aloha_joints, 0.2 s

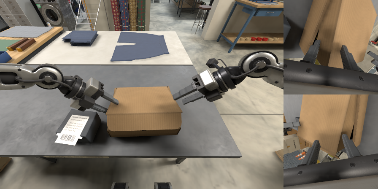R joints 59 69 -62 122 -74 59 33, 376 -143 172, 7 68 -73, 22 -72 -65, 54. L joints 106 60 -124 122 -72 35 63, 377 123 126, 9 -61 -79, 26 -75 61, 50. Torso joints 410. Base. Head 0 48. Camera 119 0 481, 67 0 -74, 0 -100 0
[1.849, 1.053, -2.170, 2.136, -1.252, 0.602, 1.098, 0.45, 1.026, 1.196, -1.088, 2.129, -1.293, 1.030, 0.578, 0.49, 0.410, 0.000, 0.000, 0.000, -0.001, 0.838]

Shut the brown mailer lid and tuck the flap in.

[1.850, 1.053, -2.171, 2.136, -1.253, 0.603, 1.100, 0.45, 1.020, 1.201, -1.072, 2.161, -1.306, 1.024, 0.444, 0.52, 0.410, 0.000, 0.000, 0.000, -0.001, 0.838]
